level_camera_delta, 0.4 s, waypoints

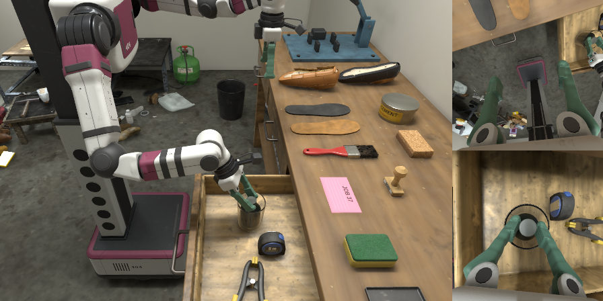R 69 660 583, 52 84 -12, -22 -1 -98, 28. L 124 393 875, 0 100 0, 1 0 -100, 100. Camera 756, 0 63 77, 100 0 0

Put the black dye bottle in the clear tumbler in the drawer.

R500503500500500501515 L502501500500500500500
